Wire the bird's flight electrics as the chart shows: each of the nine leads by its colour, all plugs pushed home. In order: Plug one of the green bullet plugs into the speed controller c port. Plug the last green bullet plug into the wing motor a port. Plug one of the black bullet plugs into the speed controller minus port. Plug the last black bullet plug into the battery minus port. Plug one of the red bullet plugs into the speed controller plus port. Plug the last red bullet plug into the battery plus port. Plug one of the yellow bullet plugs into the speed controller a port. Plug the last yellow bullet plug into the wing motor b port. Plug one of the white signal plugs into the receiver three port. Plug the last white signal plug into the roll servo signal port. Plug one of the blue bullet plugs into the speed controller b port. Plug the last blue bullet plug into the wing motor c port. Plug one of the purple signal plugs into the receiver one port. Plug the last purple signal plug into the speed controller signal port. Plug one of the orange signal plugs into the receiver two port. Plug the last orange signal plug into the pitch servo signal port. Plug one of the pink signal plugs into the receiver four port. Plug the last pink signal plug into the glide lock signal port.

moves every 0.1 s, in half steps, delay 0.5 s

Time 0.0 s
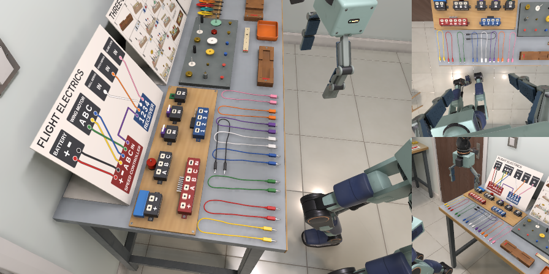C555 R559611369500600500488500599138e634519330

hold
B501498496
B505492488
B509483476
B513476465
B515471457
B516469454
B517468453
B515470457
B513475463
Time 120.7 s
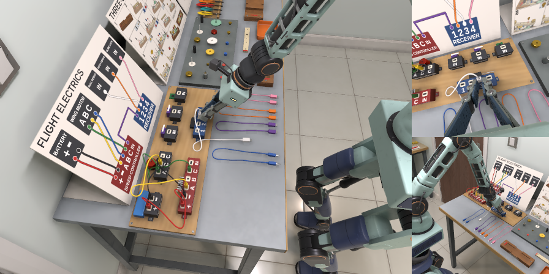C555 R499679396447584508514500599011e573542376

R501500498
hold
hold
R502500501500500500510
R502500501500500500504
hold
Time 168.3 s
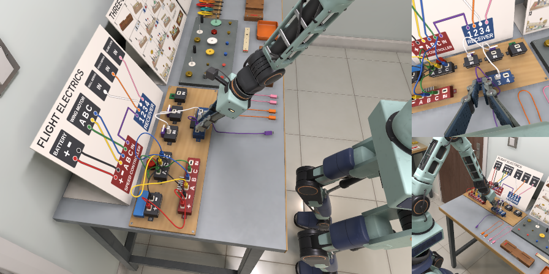C555 R497675384447584508514500599011e572539360

hold
hold
hold
hold
hold
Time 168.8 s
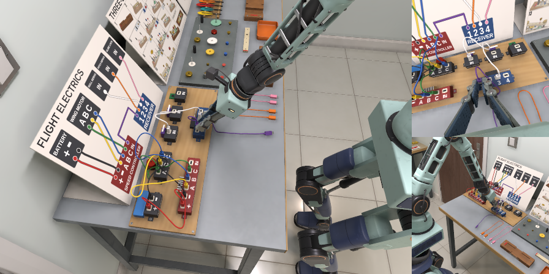C555 R497675384447584508514500599011e572539360

hold
hold
hold
hold
hold
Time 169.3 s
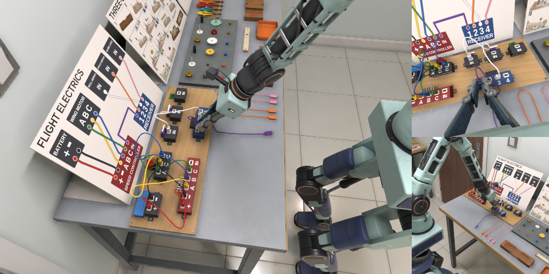C555 R497675384447584508514500599011e572539360

hold
hold
hold
hold
hold
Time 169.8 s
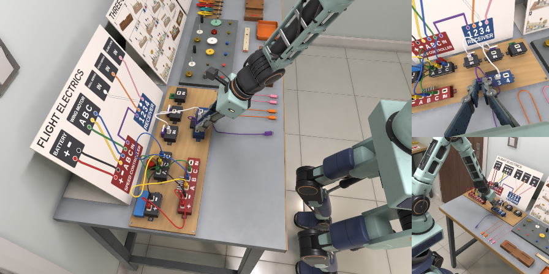C555 R497675384447584508514500599011e572539360

hold
hold
hold
hold
hold
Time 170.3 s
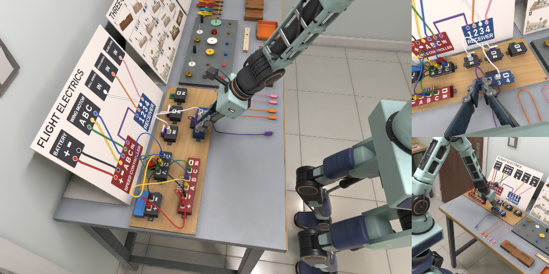C555 R497675384447584508514500599011e572539360

hold
hold
hold
hold
hold
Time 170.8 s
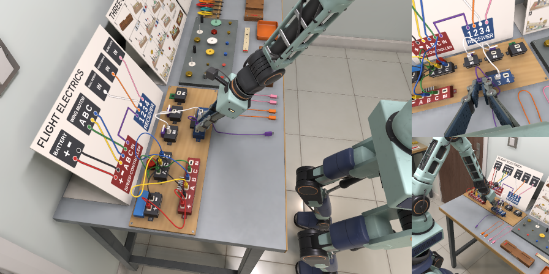C555 R497675384447584508514500599011e572539360

R500502500
R501504498e492504488
R501506498e491506487
R500508500e492506494
R499510502e493506497
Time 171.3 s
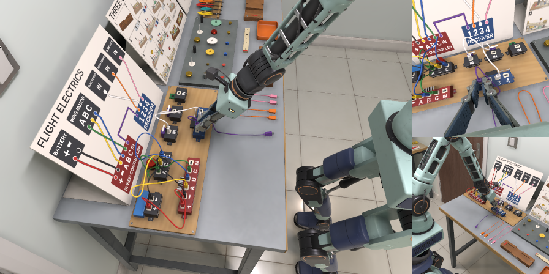C555 R497675384447584508514500599011e572539360

R500510500e491508496
R500512500e491508496
R500514500e488510497
R500518500e487510499
R500518500
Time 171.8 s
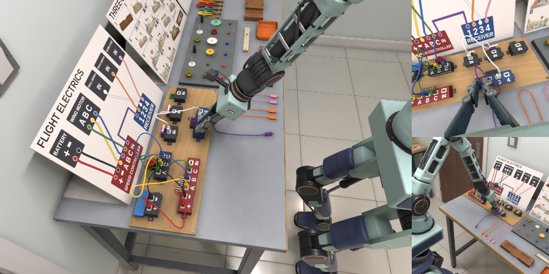C555 R497676384447584508514500599011e570540358

R500516500
hold
hold
hold
hold
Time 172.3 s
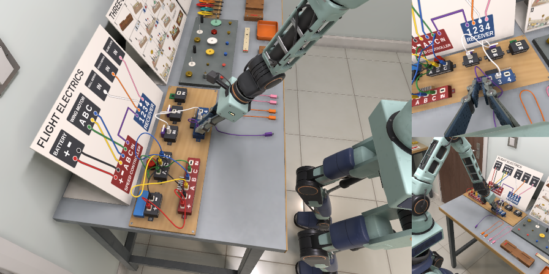C555 R497678384446584508514500599011e569541357

hold
R500508500
R500504500
R500502500
R500500500
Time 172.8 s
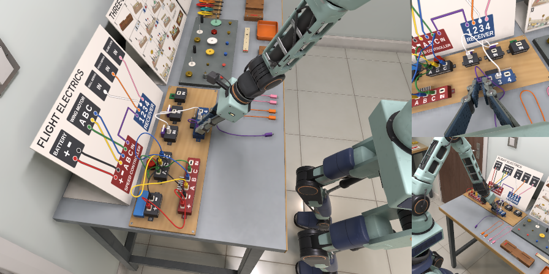C555 R497678384446584508514500599011e568542357

hold
hold
R500500500500500500510
R500500500500500500504
hold
hold
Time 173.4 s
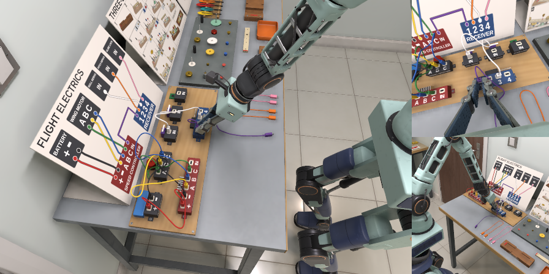C555 R497678384447584508514500599011e569541357

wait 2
R503498499
R504490500
R507480499
R507470499
R512466497499500497509
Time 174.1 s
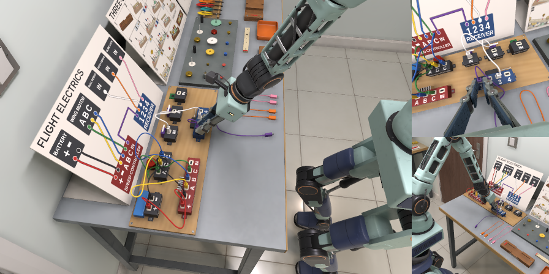C555 R497678384447584508514500599015e569541357

R523466497498498490500
R529476498499498484500
R523486502501498483500
R514488502501496483500
R510488502500496485500
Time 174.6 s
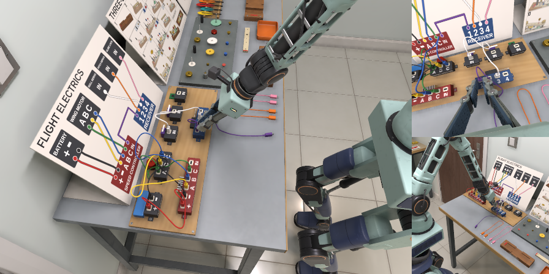C555 R499673383447584508514500599015e573538358

R516490503499498482500
R526494497499496473500
R531494499498496466500
R533498500499496464500
R534500498499494464500
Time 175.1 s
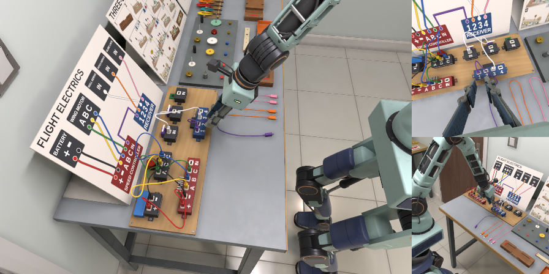C555 R504667383459591507512497599024e585533376

R535500496499494464500e478528525
R533502500499496464500
R533504500499496464500
R534506498501496465500
R534508498501496465500
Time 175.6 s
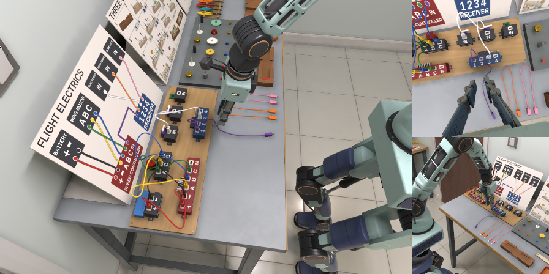C555 R512666383485599507507494600024e588537389

R533508500502494463500
R533510500502494463500
R533510500501496465500
R535512501501496465500
R533514500501494465500
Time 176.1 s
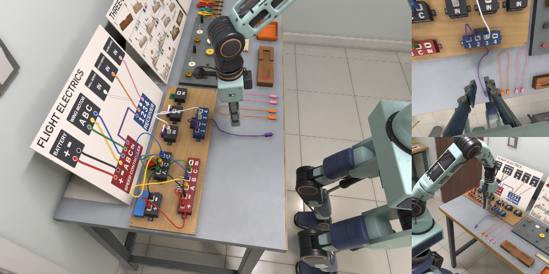C555 R522666383518598506500494600024e580545393

R534516498501494465500e454558503
R533518500501496465500e455562501
R533522500501496465500
R529524498501494465500
R529526498501494465500
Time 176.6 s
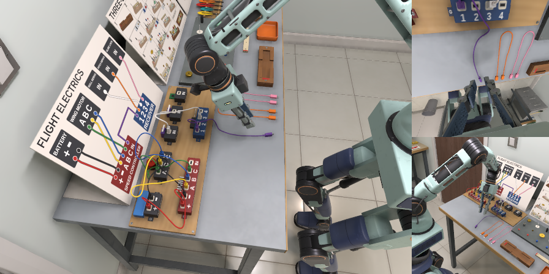C555 R531669383549587508493495600024e568556393

R527530499500496467500
R521534498500498476500
R513530500500498485500
R506516501
hold
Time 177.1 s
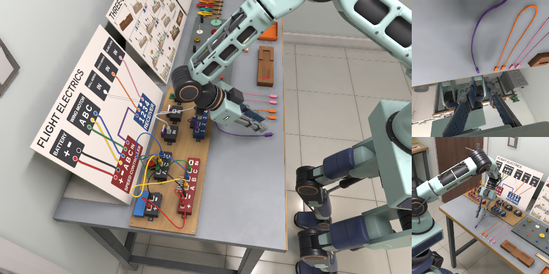C555 R540674383575566511487497599024e556572392

hold
hold
hold
hold
hold
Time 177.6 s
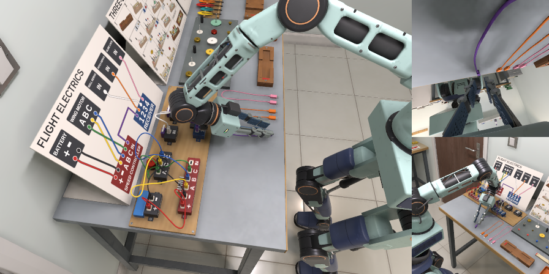C555 R544681383584552513485500599024e549586389

hold
R504510502500500500491
R506520501
R506524501
R504520502
R502516501
R500512500
R500506500
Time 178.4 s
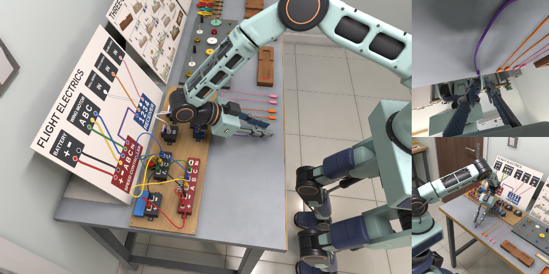C555 R544682383584553513485500599022e549586389

hold
R500500500499500502485
hold
hold
hold
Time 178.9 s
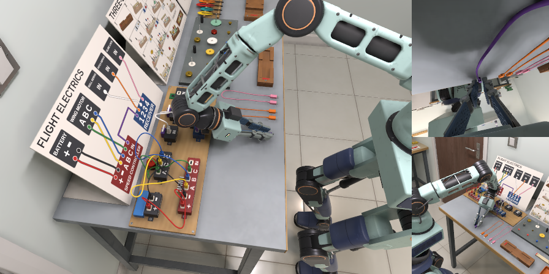C555 R545687383584553513485500599015e548589389

hold
hold
hold
hold
R493478497494494504500
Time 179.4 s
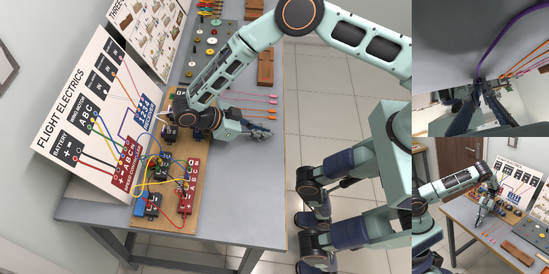C555 R545687383584553513485500599007e548589390

R486456491488488512500e519452511
R477452487483486518500e528440515
R472458485477484520500
R468466483477482520500
R466468482477482522500
R464470483477482522500
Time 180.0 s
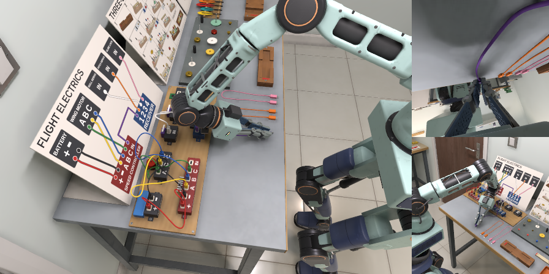C555 R544684382582556514482503598007e549587390

R464474483477482522500
R462478482477480522500
R462478482477480522500
R462480482476482524500
R462484482476482524500
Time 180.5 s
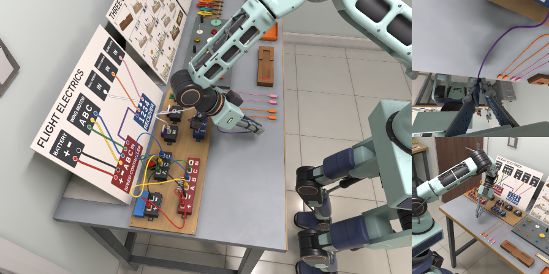C555 R536673378566574513464517592007e556572393

R461484484477482522500e528488526
R461486484478482523500e527494528
R461490484478482525500e527494528
R463490485476480524500
R463492485477482522500
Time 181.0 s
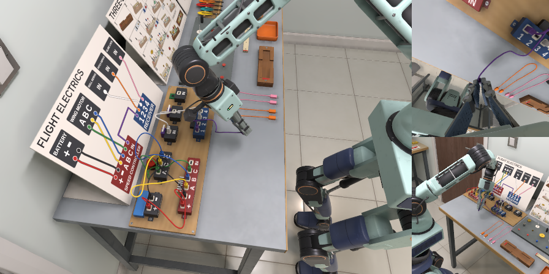C555 R525667373547588505443526578007e563563396

R460494486477482522500
R460496486476482524500
R460496486476480524500
R460500486476480524500
R460502486478482523500
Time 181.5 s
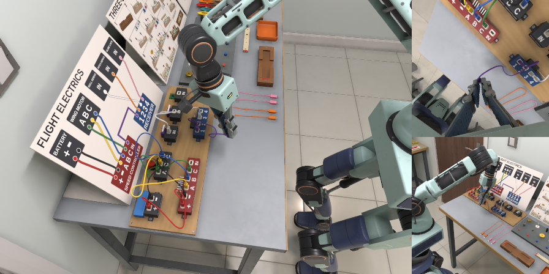C555 R515664369527596492425527560007e570561403

R462504487478482523500
R462508487477482522500
R461514489476482524500
R461518489476482524500e507566536
R464524488478482523500e502576534
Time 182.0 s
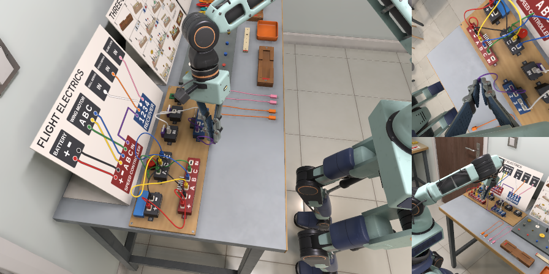C555 R504663365510596473410520539007e575566411

R467532489482484520500e499572526
R477540492488492512500e494552513
R488540497496498505500
R495524497
hold
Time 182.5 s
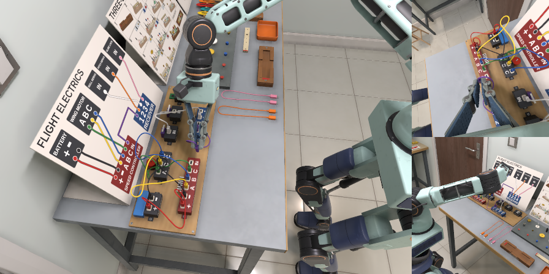C555 R493666361496588453402506520007e576579420

hold
hold
R503502497
R506504496
R503504497
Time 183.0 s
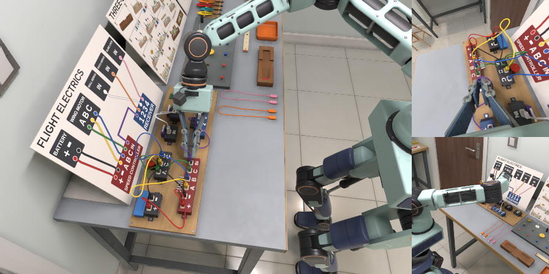C555 R489675360493584447401500514007e575592423

R500504500
R500506500
R500508500
R500508500
R500510500
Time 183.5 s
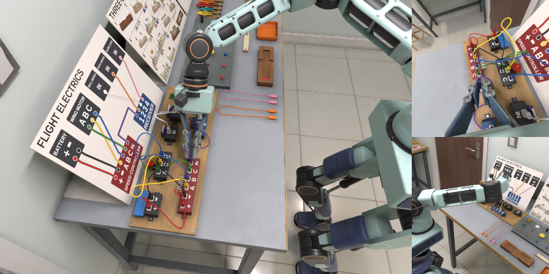C555 R490675359493584447401500514007e575591423

R500512500
R500516500
R500518500
R502518501
R501514498
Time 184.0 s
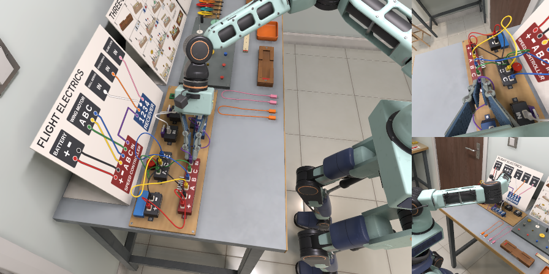C555 R489676359492584447401500514007e575592423

hold
hold
R500508500
R500504500
R501502498
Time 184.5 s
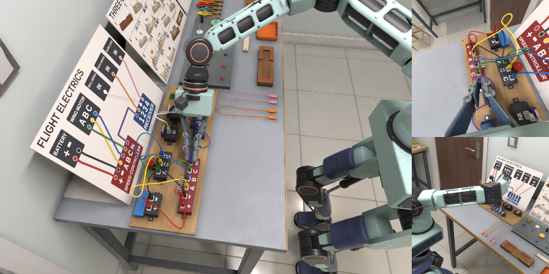C555 R489678359492584446401500514007e575593424

R501500498
hold
hold
hold
R500500500500500500510
R500500500500500500506
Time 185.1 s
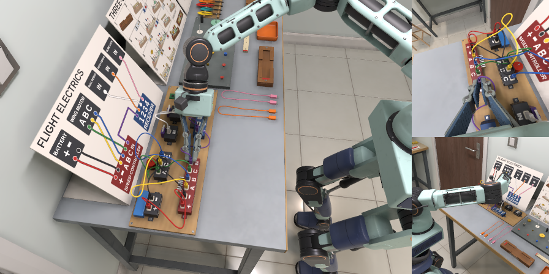C555 R489678359492584447401500514007e574593423

hold
hold
hold
hold
hold
R501494503
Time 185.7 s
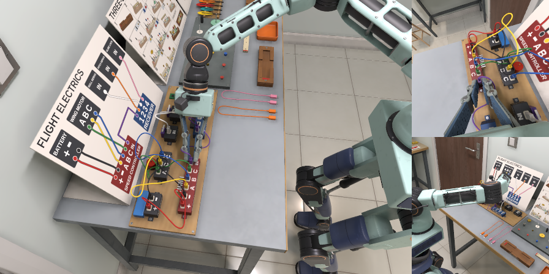C555 R489678359492584447401500514013e574593423

R502486505
R501474507
R504466511500500500511
R517464516502502496500
R531466523503506493500
R537474524511512485500
R537484524516518479500e508454488
R536492523518520475500e502454481
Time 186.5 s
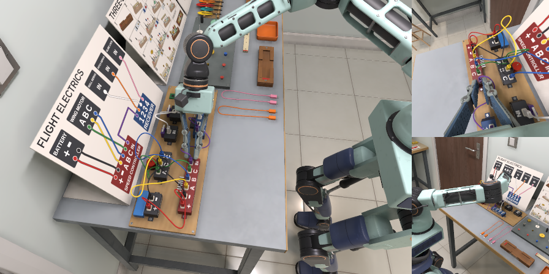C555 R490675360492584447401500514013e575591424

R536494528519522473500e497454477
R536494528519522473500
R537496526518520475500
R536498528519520473500
R536498528519522473500
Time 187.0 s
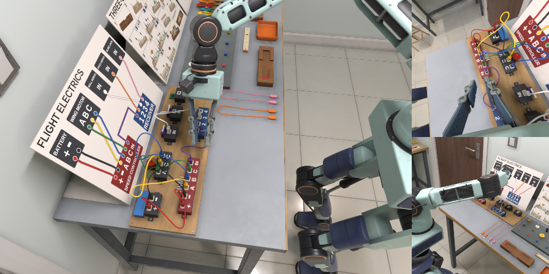C555 R497667366497589454403508523024e580580423

R536500528519522473500
R536500528520522476500
R534502527520520476500
R536504528519520473500
R536504528519522473500
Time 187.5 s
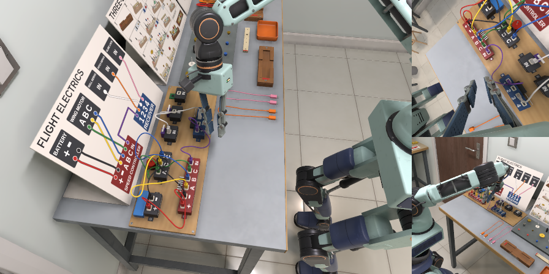C555 R507666373511595470414524545024e579569417

R534504527518522475500
R536506528518520475500
R535508529519520473500
R535508529519522473500e479516493
R533508528520522476500e481518493
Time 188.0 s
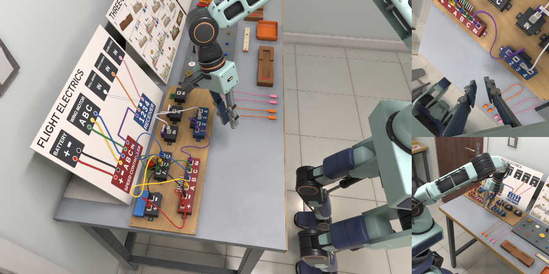C555 R517666381528594483433532567024e576564411

R535508529520520476500e481518493
R535510529519520473500
R535512529519522473500
R535514529520522476500
R534514527520520476500
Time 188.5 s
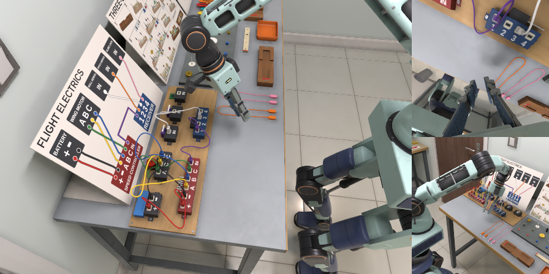C555 R526668389548587491457533584024e570566407

R535514529518520475500
R533516528518522475500
R533518528518522475500
R533522528519520473500
R531526528518518475500
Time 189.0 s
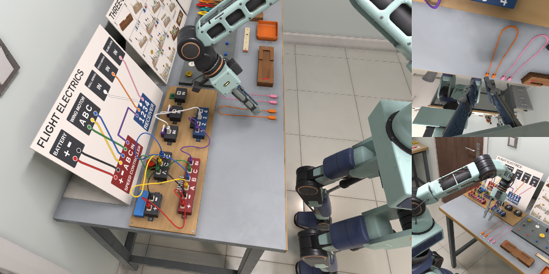C555 R536671397565576494482523596024e565572406

R527530523515514483500
R521530516509508491500
R512520508
hold
hold
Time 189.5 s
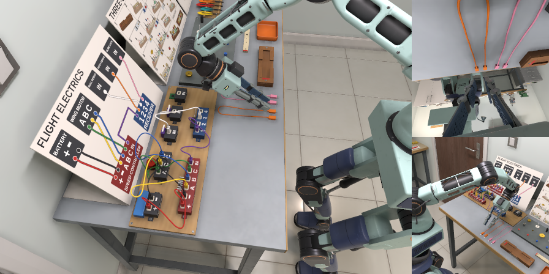C555 R545675405580559491506508600024e560582406

hold
R502510501499500502493
R506520501
R506522501
R504520500
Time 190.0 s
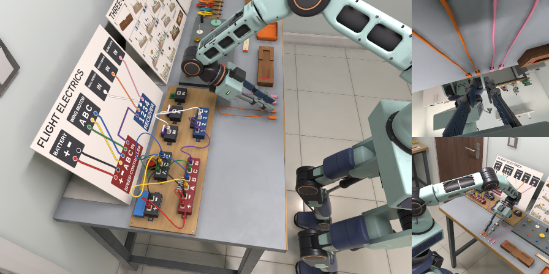C555 R550681409584553489514500599024e559589407

R503516499e500512504
R500510500e502510505
hold
R500502500
R500502500500500500483
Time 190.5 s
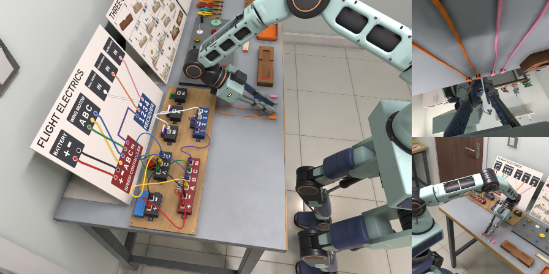C555 R551685409584553488514500599017e559591407

hold
hold
hold
hold
hold
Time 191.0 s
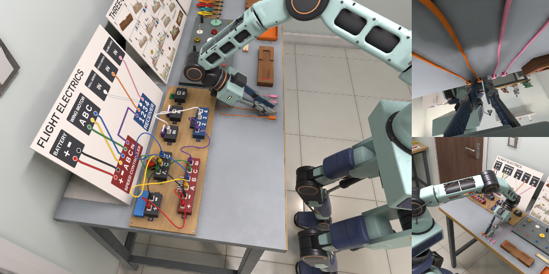C555 R551687409584553489514500599017e559593408

R495476497500500509500
R486452496502500519500
R477442492504500528500
R467448489505500533500
R462456487504500535500
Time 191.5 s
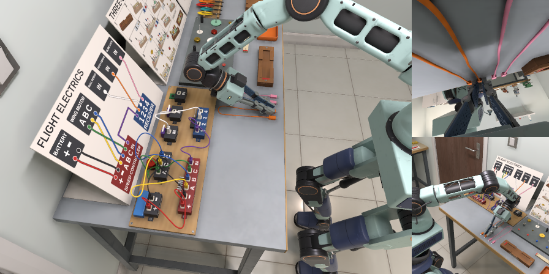C555 R551687409584553489514500599011e559593408

R460460486504500535500
R460466486504500535500e544436496
R458470487506502536500
R458474487506502536500
R457478484504500535500
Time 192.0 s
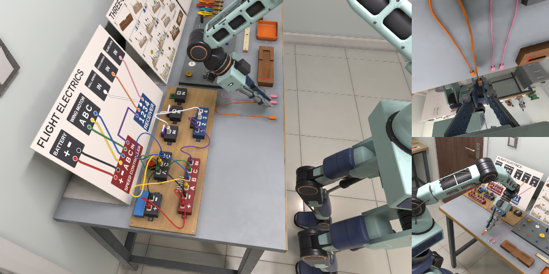C555 R545675407569571491513500599011e565575408

R457480484503500537500
R456482486505500537500
R457486484505500537500
R455490484506500536500
R457492484504500535500
